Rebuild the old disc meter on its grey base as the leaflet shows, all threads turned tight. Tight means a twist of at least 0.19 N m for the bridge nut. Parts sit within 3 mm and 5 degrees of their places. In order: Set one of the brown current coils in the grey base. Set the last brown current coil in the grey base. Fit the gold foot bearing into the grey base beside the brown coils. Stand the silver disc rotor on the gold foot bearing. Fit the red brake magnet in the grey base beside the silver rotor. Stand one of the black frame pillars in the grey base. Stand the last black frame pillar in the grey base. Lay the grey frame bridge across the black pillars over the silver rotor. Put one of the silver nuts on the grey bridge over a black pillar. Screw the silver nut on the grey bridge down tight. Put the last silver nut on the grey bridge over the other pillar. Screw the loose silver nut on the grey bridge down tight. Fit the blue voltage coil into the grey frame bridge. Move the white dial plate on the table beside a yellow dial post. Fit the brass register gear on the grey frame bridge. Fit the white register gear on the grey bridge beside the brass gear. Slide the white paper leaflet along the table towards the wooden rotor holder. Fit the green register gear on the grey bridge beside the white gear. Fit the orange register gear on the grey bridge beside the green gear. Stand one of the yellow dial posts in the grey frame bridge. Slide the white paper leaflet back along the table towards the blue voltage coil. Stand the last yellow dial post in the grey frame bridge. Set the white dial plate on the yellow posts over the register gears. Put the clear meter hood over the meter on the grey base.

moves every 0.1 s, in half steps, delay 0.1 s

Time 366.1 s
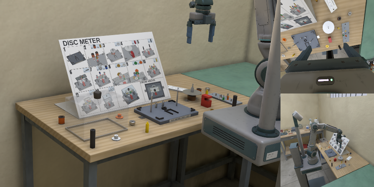C518 R570590709500600500585500552110e608504636

hold
B505500506
B519500520
B534501538
B543502549
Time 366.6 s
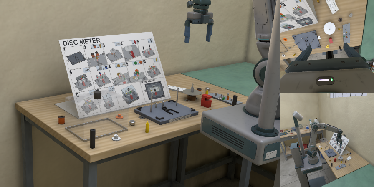C518 R562590712500600500583500556110e603504640

R496502501 B541502547
B529501531
hold
hold
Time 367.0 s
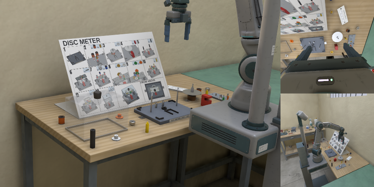C518 R544591715501600500576500564110e593504647

hold
hold
hold
R501500502
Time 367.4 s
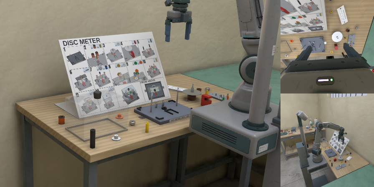C518 R545590715500600500577500564110e594504647

hold
hold
hold
hold
R489504491
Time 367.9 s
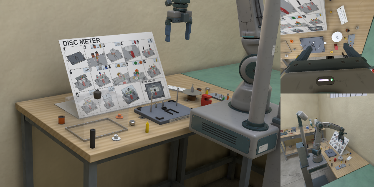C518 R546590715500600500577500564110e594504647

R475510479
R453514463499502498500
R435516450499506498500
R420514439497512497500
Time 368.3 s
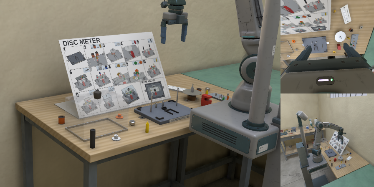C518 R537593708501600499578500562110e591505646

R412512433495516497500
R410510430492520496500
R407508429492524496500
R407508429492524496500
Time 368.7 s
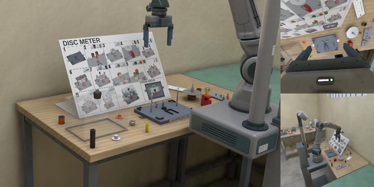C518 R518595694503600495586500551110e581508644

R407508429492524496500
R407510429492524496500e438528482
R408512428492526496500e436530480
R408512428492526499500e438534482
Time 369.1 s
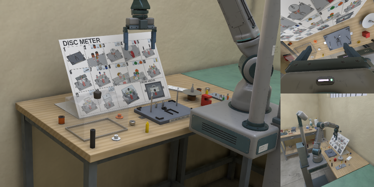C518 R499597679505599489594499535110e568513641

R408512431492526499460
R408514431492524499460
R407514429492524499460
R408516428490524501463
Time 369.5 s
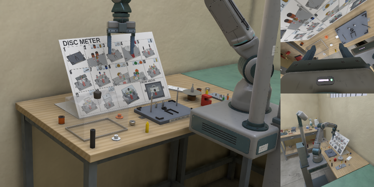C518 R480600665504598482598499518070e555522638

R408516428490526501500
R408520428490526501500
R407524429490526501500
R409528432490524501500
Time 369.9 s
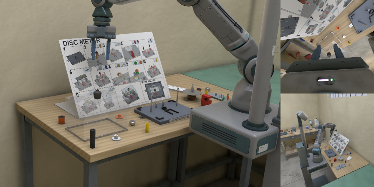C518 R461604650500597475600499499043e543533637

R412534433491524502500
R413542434491526502500
R418552436490526503500
R425568445490526503500
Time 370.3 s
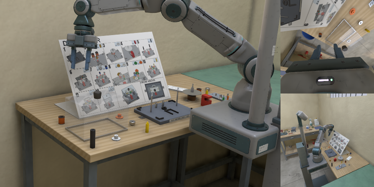C518 R443612636495595469598499482043e532548635

R435582453491524505500
R449594464493520504500
R464602473494516502500
R478598487497512503500e483548489
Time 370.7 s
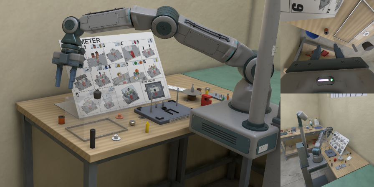C518 R432631627489593465595499467043e525563634

R491584495e487536487
R496558498500502503500
R498538501
R500518503
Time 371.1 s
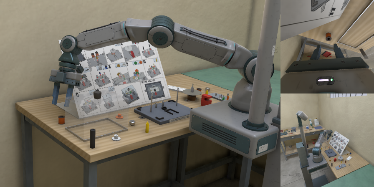C518 R431644626487593465594500465043e523568633

hold
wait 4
R501498502
hold
hold
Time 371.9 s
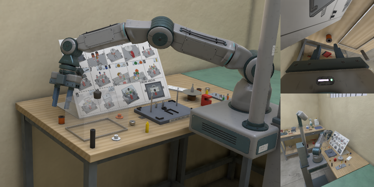C518 R431645627487593465594500465043e523569633

hold
R502514496
R505530493
R507544489
R507546486
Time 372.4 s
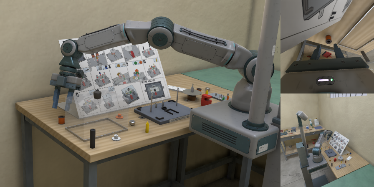C518 R431649626487593465594500465043e522570632

R505542491
R502530496
R501516502
hold
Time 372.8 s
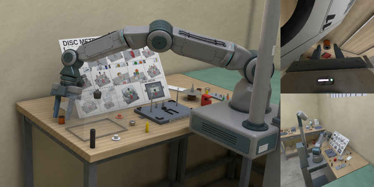C518 R432657624487593465594500465043e522572631

hold
R500500500
R500500500500500500477
hold
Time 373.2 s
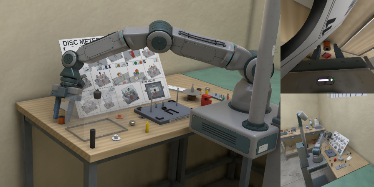C518 R432657624487593465594500465032e522572631

hold
hold
R500496500
R500484500500500500496
R501466502
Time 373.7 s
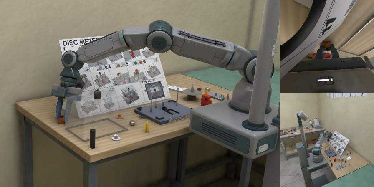C518 R432656624487593465594500465024e522572631

R504438502
R510416502500498500500
R525408508502494499500
R541418515502492499500
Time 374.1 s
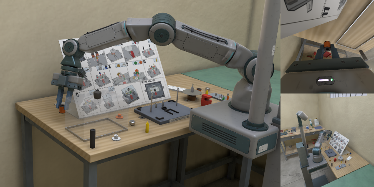C518 R434641625487593465594500466024e525562631

R563440531502490499500
R578460547502488499500
R590478563502488499500e544424512
R592488572502488499500
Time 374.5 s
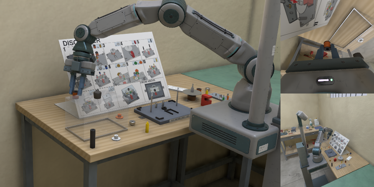C518 R449631634490593465596500474024e534545633

R594494575503486497500
R597498575503486497500
R598502570502488499500
R601502567500488500500
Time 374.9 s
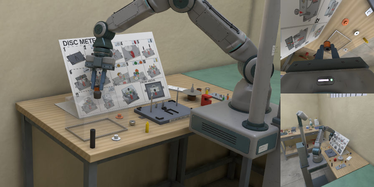C518 R469631649494594466598500482024e543533638

R603502560499486498500
R606502552499486498500e542460519
R610504544499486498500
R613504538499488498500
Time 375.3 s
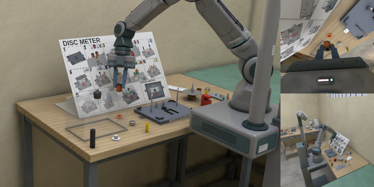C518 R490632659497593465600500492024e552524643

R615506537499488498500
R612510534497488500500
R608520532497488500500
R599532531499490498500
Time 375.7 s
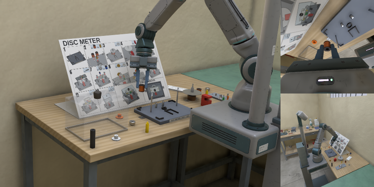C518 R514634667500593463600501500024e561518648

R576544528
R548552520
R523546509
R508534504
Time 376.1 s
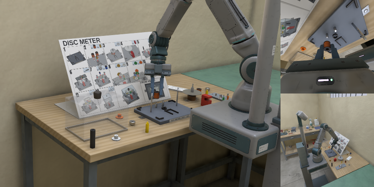C518 R525644671501593463600500503024e560520653

R502516499500498500500
R502506499
R500500500500500500500
hold
R498500501
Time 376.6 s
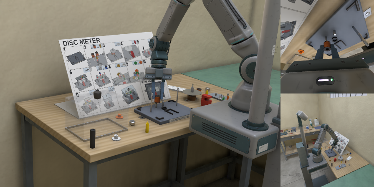C518 R525646671501593463600500503024e559521654

R497500505
R495500509
R496504508e490506498
R498508504
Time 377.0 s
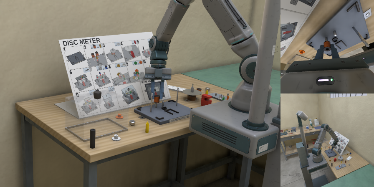C518 R524646672501593463600500503024e558522654

R499510498
R500510500
R500510500
R500510500
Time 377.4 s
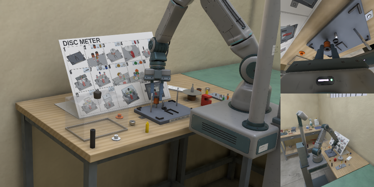C518 R524649672501593463600500503024e556523655

R500510500
R501510502
R501512502
R500512500
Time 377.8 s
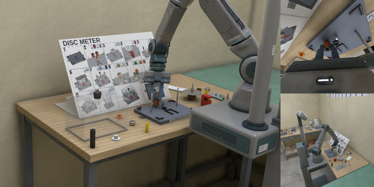C518 R524651672501593463600500503024e555524656

R500510500
R500510500
R500508500
hold
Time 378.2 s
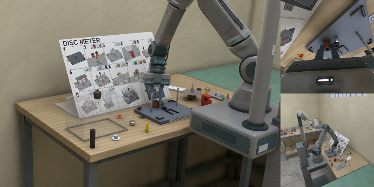C518 R524653672501593463600500503024e554525656

R500500500
hold
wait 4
R500500500500500500510
R500500500500500500507
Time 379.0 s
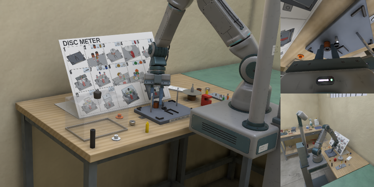C518 R524653672501593463600500503034e554525656

hold
hold
R500496500
R500484500
R501470502
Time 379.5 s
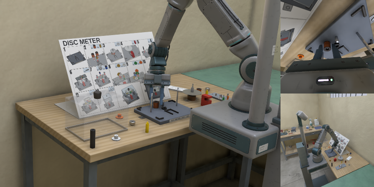C518 R524653672501593463600500503031e555525656

R504452505
R510444512503500500500
R523448528506498500500
R537464544508496501500
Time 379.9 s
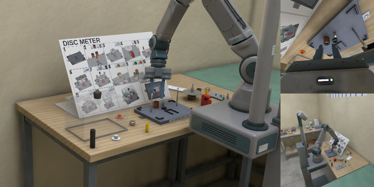C518 R526643674501593464600500503031e562519653

R554480564511496501500
R566492578513494500500
R572500586516494500500
R571504584516494500500
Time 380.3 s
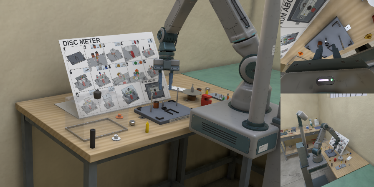C518 R537639688502596472600500507031e567516657

R566506578513496500500
R557504567511496501500
R541502552e503504516
R527500532
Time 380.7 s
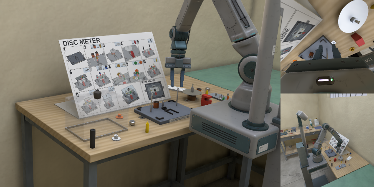C518 R550640703502598480600500510031e570516662

R512500514
R504500505
hold
hold
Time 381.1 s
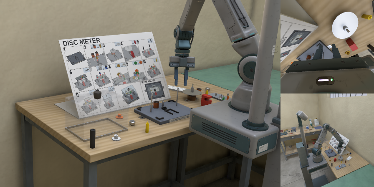C518 R552640706502598481600500510031e570517662

hold
hold
hold
R500502497
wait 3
B498500500
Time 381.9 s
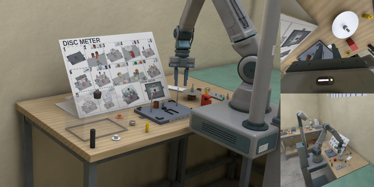C518 R552640705502598481600500510031e570517662

B489500500
R500498500 B474500500
B459500502
B449499505
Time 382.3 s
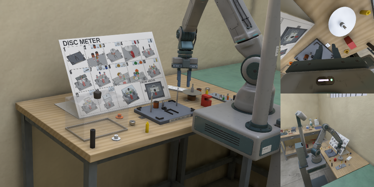C518 R558640699502598481600500509031e576517656

B448499505
B455499504
B470499501
B487499501
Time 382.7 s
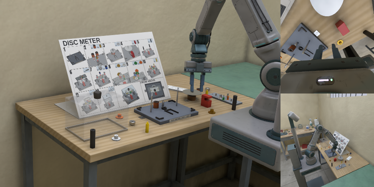C518 R570640684502598481599500510031e587516641

hold
hold
hold
hold
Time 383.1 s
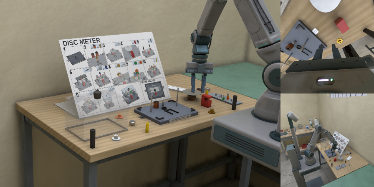C518 R569640684502598481599500510031e587516640

hold
R500500503 B500500500
R503500513
R506500529
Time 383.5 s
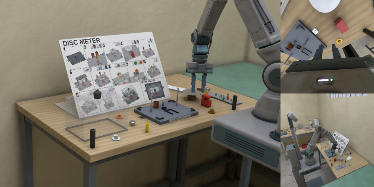C518 R569640685502598481599500510031e587517641

R509496555503498500500
R511490579508498501500
R515482597511498501500
R516476604511496501500
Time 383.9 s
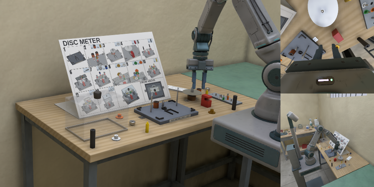C518 R572638699502599485599500511031e587519647

R519478610511494501500
R520488611513496503512
R521502613513496503500
R521514610511496501500
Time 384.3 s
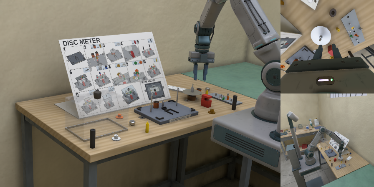C518 R576636722501600493599500515043e587524657

R517528598510496499500
R511538582508496501500
R508550556507498502500
R505556535e488538533
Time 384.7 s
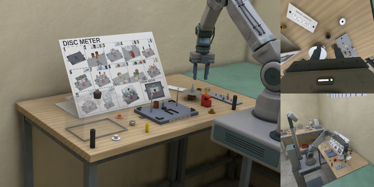C518 R579643739500600499599500517043e586534669

R502548514503500500500
R498534504
R499516498
hold
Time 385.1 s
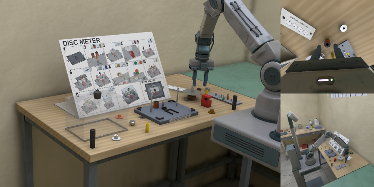C518 R579651741500600500599500517043e584538672

hold
R500508500501500502500
R500518500
R501528502
R501530502
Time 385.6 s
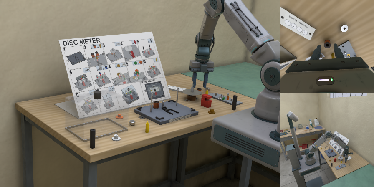C518 R578653741500600500599500517043e584540673

R500526500
R500518500
hold
R500502500
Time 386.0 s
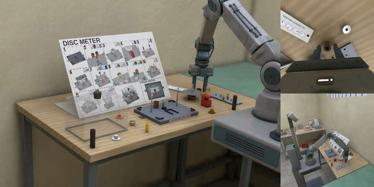C518 R579658741500600500599500517043e584542675

hold
hold
R500500500500500500477
hold
hold
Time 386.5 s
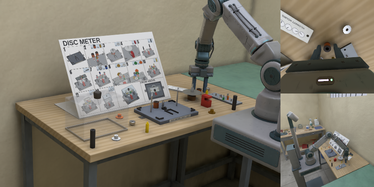C518 R579658741500600500599500517026e584542675

hold
R500498500
R500486500
R499470498
R495446494
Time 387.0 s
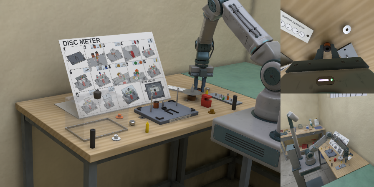C518 R579656741500600500599500517024e584540674

R486428486499502498500
R473418471499506498500
R457422455497508500500
R446438438496510498500
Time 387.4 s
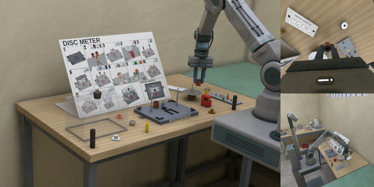C518 R575642737500600500599500514024e584531664

R440460425494510499500
R435484416494510499500e477478438
R437500412497510500500e474484441
R434510412499510498500e475488442
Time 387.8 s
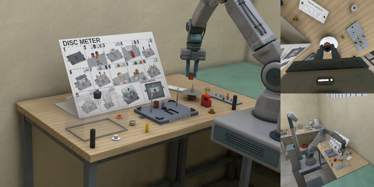C518 R562635721500600497600500507024e580526652

R434512412500510500500e479488444
R435512413501510502500e478490443
R435510413503510500500
R435508413503510500500
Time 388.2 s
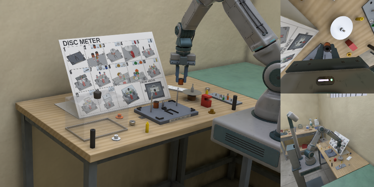C518 R549637703500600497600500500024e575524640

R435506413503510500500
R441508417503508500500
R450514424503506500500
R464526444501504502500
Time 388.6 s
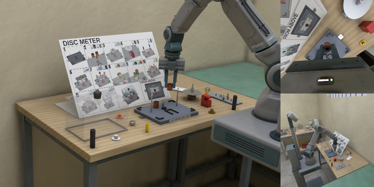C518 R536639686501600500600499494024e572524628

R479534465
R492534484
R496528495500500500500
R500516500
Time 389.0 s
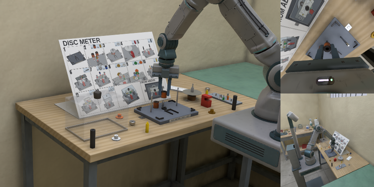C518 R532645679500600500600500492024e568526627

hold
hold
hold
hold
